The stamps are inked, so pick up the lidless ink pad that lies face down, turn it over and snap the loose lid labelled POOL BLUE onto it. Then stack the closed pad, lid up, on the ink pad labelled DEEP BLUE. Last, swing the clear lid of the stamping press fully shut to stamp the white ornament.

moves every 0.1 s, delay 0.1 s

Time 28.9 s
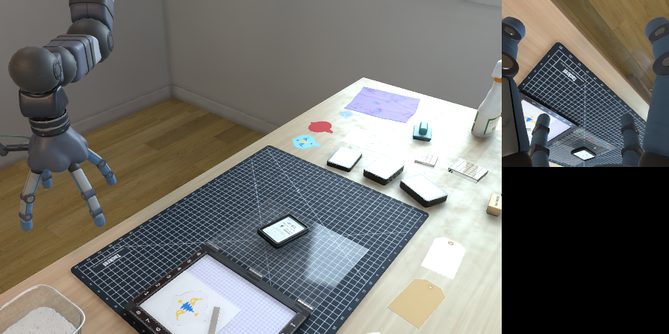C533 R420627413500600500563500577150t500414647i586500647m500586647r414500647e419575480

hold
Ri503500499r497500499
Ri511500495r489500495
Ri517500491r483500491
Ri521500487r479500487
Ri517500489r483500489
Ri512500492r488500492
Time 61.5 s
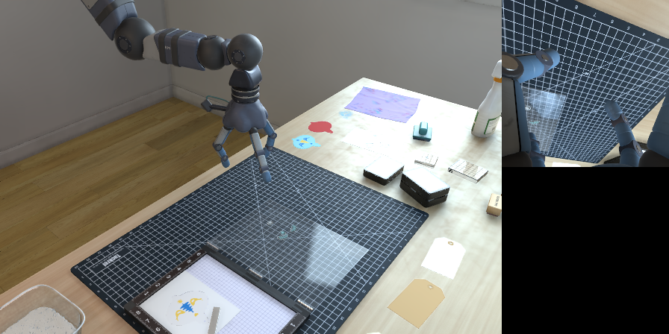C533 R499639469503600499593498536077t500454647i614500629m500547646r385500629e435581498

R493501485497520491500t500511500m500489500
R493502484497522489500t500511500m500488500
R493501483497523488500t500511500m500488500
R493502484498523488500t500511500m500488500
R494502484498522488500t500512500m500488500
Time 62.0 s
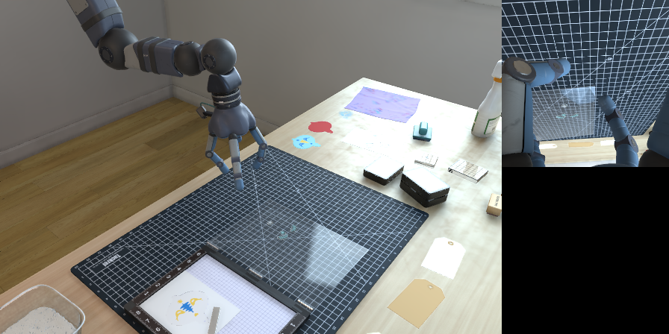C533 R496639460520597489598480497046t500470647i614500629m500531647r385500629e424587500

R495503486499522487500t500506500m500488500
R495504485499522486500t500506499m500494499
R496504486499521486500m500496498
R497504488498521486500t500510496i497500503m500489494r502500502
R499504490496521486500t500502500i501500500m500498500r501500500
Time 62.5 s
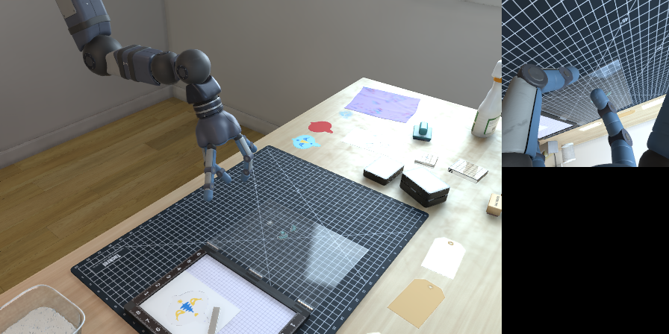C533 R494641452536590476581457460023t500481646i614500629m500519646r385500629e414591504

R499504491494521486500t500503499i499500501m500495499r501500501
R500504492492521486500t500506497i497500503m500490496r503500502
R501505493492521488500t500499501i500500499m500501501r498500498
R502506494492521488500t500496502i503500497m500505503
R503505494493521488500i503500497
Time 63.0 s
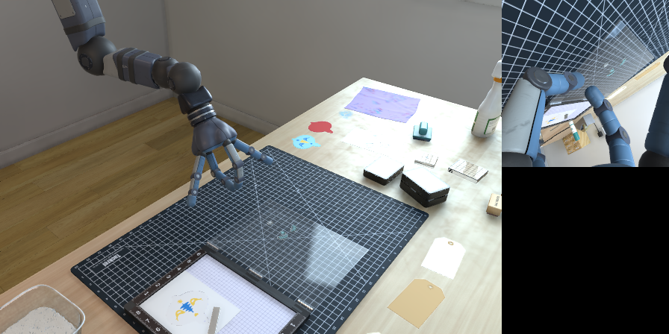C533 R494643446543575450546434440009t500486645i612500632m500511644r388500631e411593511

R503505496494520489500
R506505496495519491500r499500499
R507510496495515496500m500501500
R509514494495510500500
R508514494497505502500
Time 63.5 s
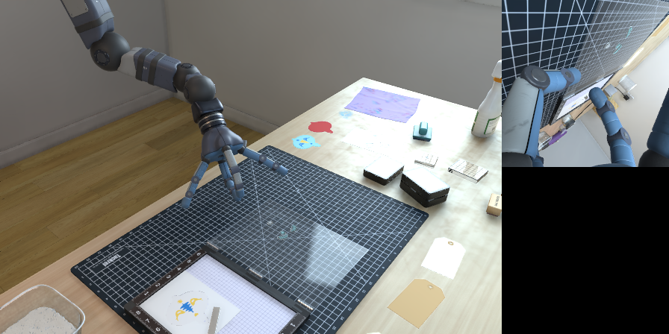C533 R497647443533563430515423438020t500482646i614500629m500518647r386500629e423589512

R506512495499502501500
R505509496
R505505496
R505502497
R504501497
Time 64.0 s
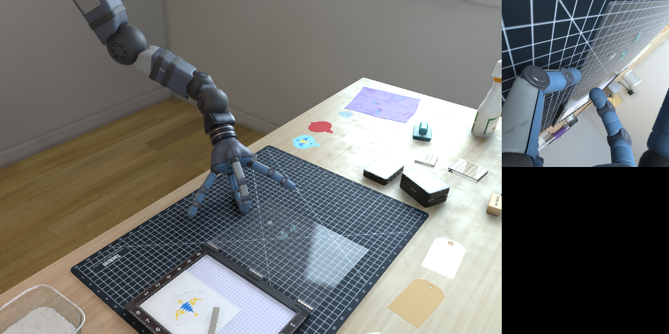C533 R500651441530562428513422439020t500482646i614500629m500518647r386500629e430586510

R503500497
R502500497
R502500499497500499500
R501499501495500498500
R501498501493500498500
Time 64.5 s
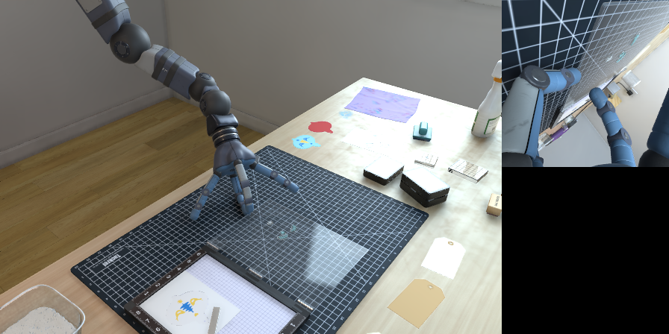C533 R501651440531560426513420441020t500482646i614500629m500518647r386500629e431585510

R500498501492501498500
R500497502491501496500t500501500
R500496501490501494500
R499494501491502492500t500502500
R498491500494502491500
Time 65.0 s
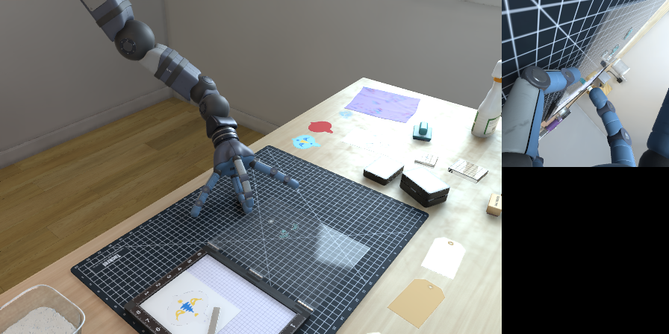C533 R501649440533547418506412452021t500481647i614500629m500518647r386500629e435584513

R497486499496502490500t500502499
R497483497498502491500
R497480495502501493500t500503498
R495478493505500494500t500503498
R494477491507500495500
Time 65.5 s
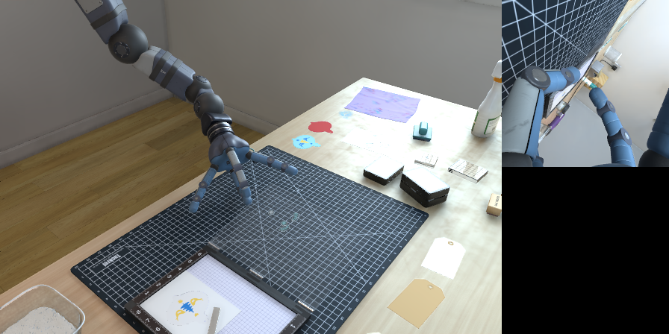C533 R500641439538541417492412453021t500481647i614500629m500518647r386500629e424589513

R493478491507500496500t500503499
R493481491506499496500t500503499
R494486492504499497500
R497492495
hold
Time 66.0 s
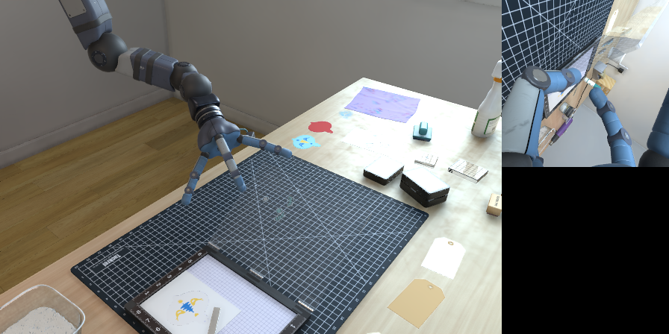C533 R496631435541547422487419443019t500483646i614500629m500518647r386500629e416592512

hold
hold
R495491493505499496500
R489482485510498493500t500501499
R482479477512497490500
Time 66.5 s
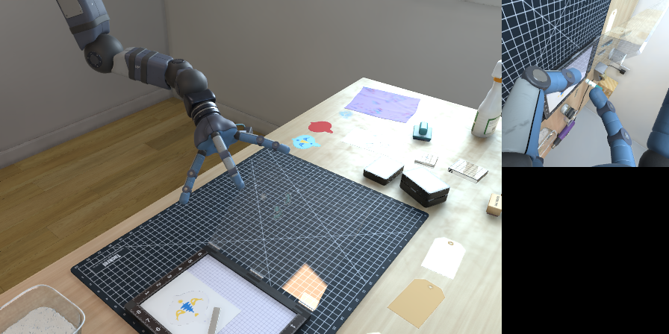C533 R494628432545551426483424437019t500483646i614500629m500518647r386500629e412593511

R480479474514497487500
R478483474513496488500t500501500
R480487476511496490500
R483492479510495491500
R485495481509494491500
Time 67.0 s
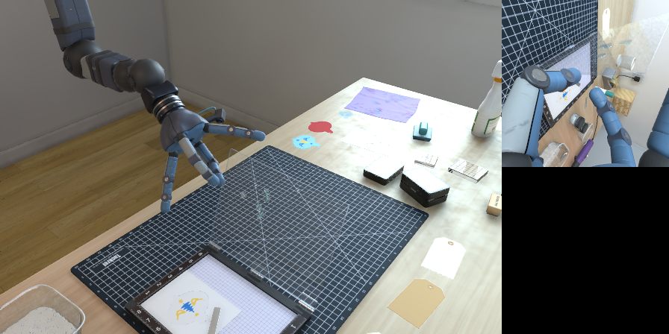C533 R485620420560555442476444421020t500482646i614500629m500518647r386500629e402594505

R485498480509493491500
R483500478510492491500
R479505474511490492500
R476509473512490493500t500501500
R478510478513499494500
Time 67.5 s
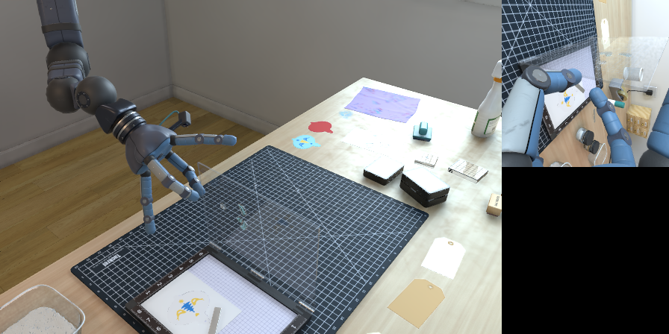C533 R475621408575554463481463409018t500484646i614500629m500518647r386500629e399589485

R484510486514509496500
R490511489518516494500t500499501
R492509487521520490500t500499500
R492509487523522487500t500499500
R493509487523522486500
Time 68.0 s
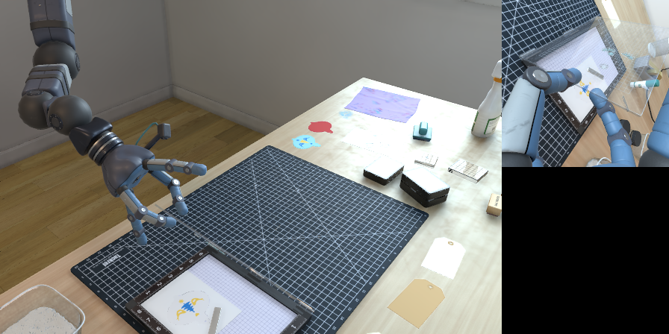C533 R469626401573556461452501412020t500483646i614500629m499519647r386500629e398587481

R493510487522522486500
R493511487522522486500m501499499
R493513487522522486500m502499499
R493515487522522487500m502498499
R493517488522522488500
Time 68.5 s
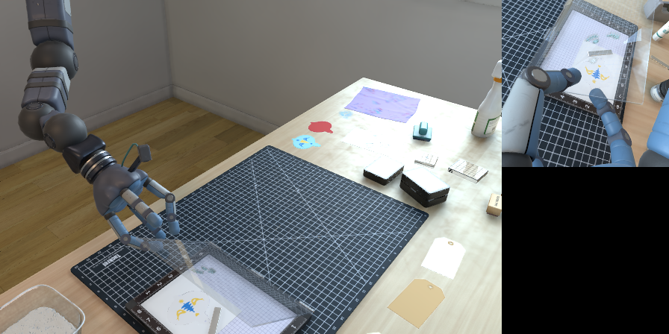C533 R465633393570555455429548449020t500482646i614500629m500519647r386500629e398586479

R493518489521523487500
R493519490520523487500
R493520492518522487500
R494518493515520489500
R495517496513517490500m501497499
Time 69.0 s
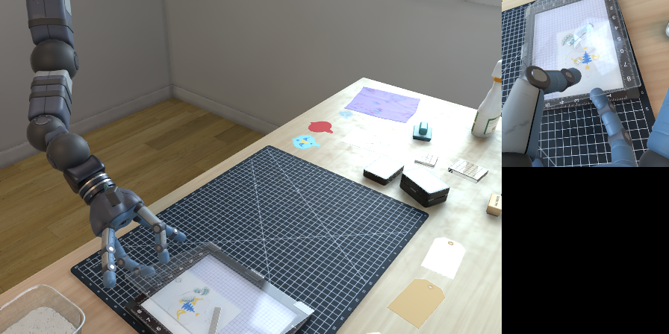C533 R461643388563557448433574501021t500482646i614500629m501519647r386500629e399585477

R497513498510514492500
R497510499507511494500
R498506500504508494500m500497499
R498504500503505495500
R498502501502503497500
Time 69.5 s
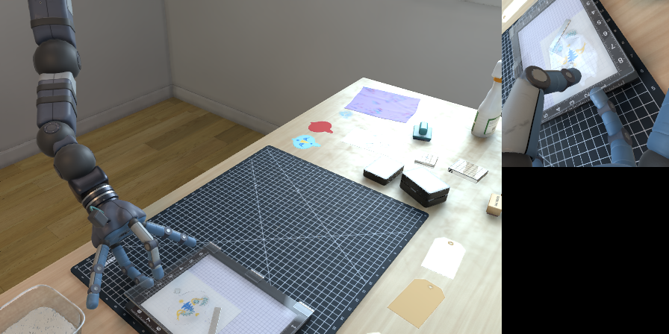C533 R459648387560556443446581523020t500482646i614500629m501518647r386500629e400585477

R498501501m499498499
hold
R499501501
R499501501
R498501501
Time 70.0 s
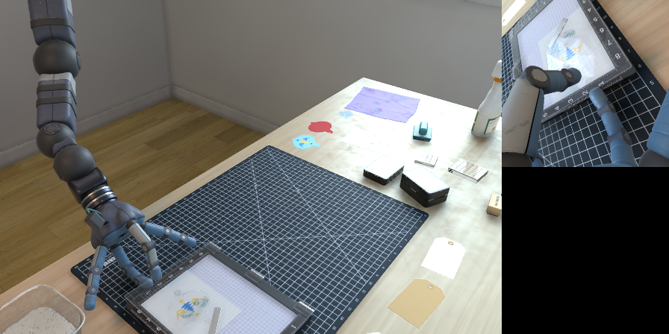C533 R459649388560556443447581524019t500482646i614500629m500518646r386500629e400585478

R499500501
R499500501
hold
R499499500m500498500
hold
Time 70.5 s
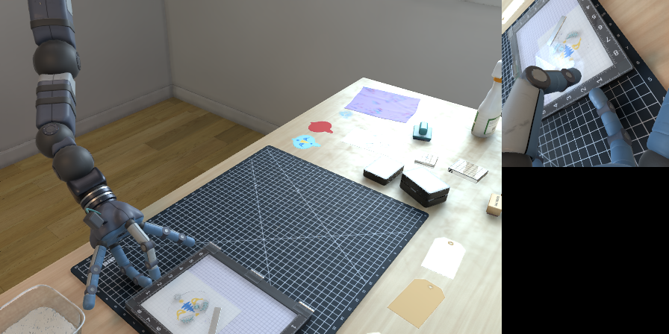C533 R458649388560556443447581524020t500482646i614500629m500518647r386500629e399586479

R499500501
R499500501
R498500501
Rm500498498
Rm500499499
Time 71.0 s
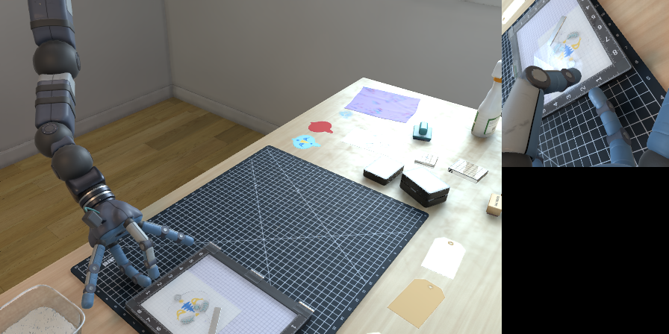C533 R457649389560556443447581524018t500482646i614500629m500516646r386500629e399586479

Rm500501500
hold
R499499502t500498500m500503501
R493494506500498502500t500495500m500506500
R488488511499497505500t500491500m500509500
R488483512497495508500t500490500m500511500
R491481512496493509500t500489500m500512500
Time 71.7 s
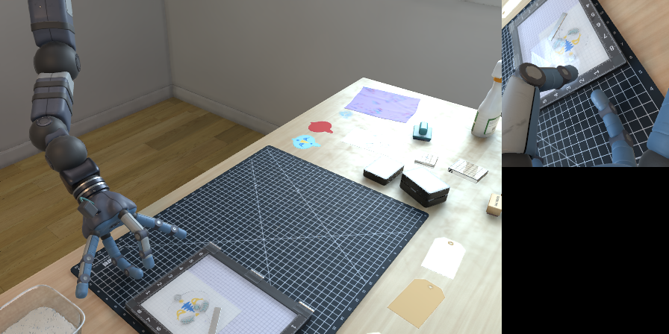C533 R453645393559559445440578520035t500474646i614500629m500525646r386500629e396589486

R492479510496491510500t500489500m500513500
R493479511495490511500t500489500m500513500
R494479509495491510500t500488500m500513500
R495482509496493509500t500488500m500512500
R496485506497494508500t500489500m500512500
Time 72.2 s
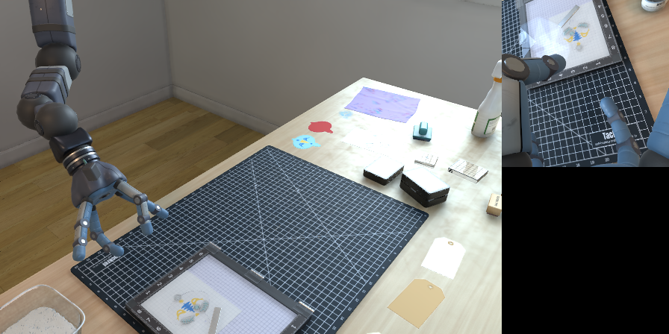C533 R449634398555565448425566502071t500456647i614500629m500543646r386500629e395591491

R497488505497495506500t500489500m500512500
R498492502498497503500t500489500m500512500
Rt500489500m500512500
Rt500489500m500512500
Rt500489500m500512500
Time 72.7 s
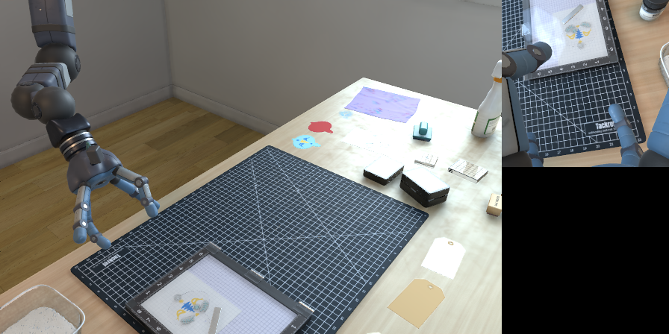C533 R448630400554567449421561497105t500439647i614500629m500560647r386500629e394591491

Rt500488500m500512500
Rt500488500m500512500
Rt500489500m500512500
Rt500489500m500512500
Rt500488500m500511500
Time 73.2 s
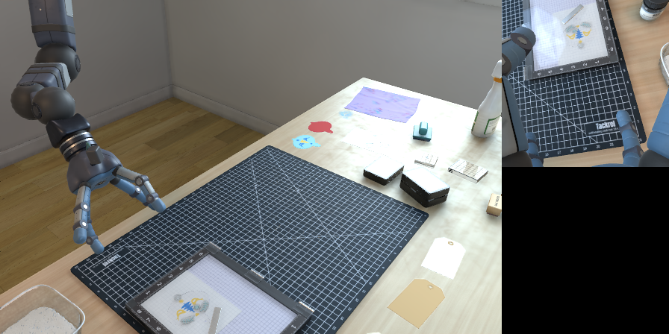C533 R448630400554567449421561497142t500421647i614500629m500579647r386500629e394591491

Rt500493500
hold
hold
hold
hold
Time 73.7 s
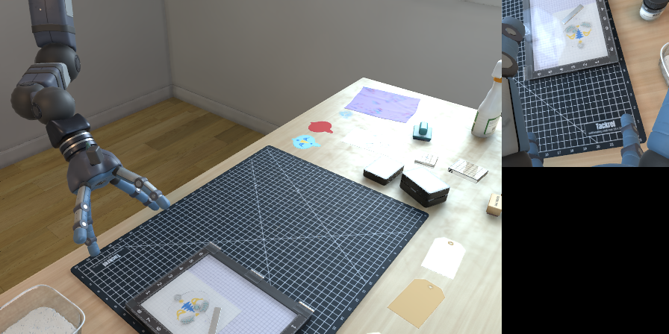C533 R448630400554567449421561497150t500414647i614500629m500586647r386500629e394591491

hold
hold
hold
hold
hold
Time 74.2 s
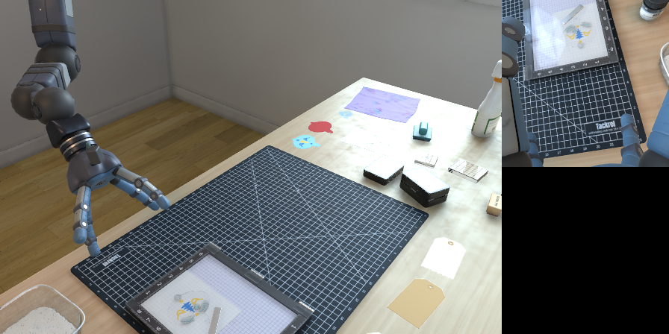C533 R448630400554567449421561497150t500414647i614500629m500586647r386500629e394591491

done
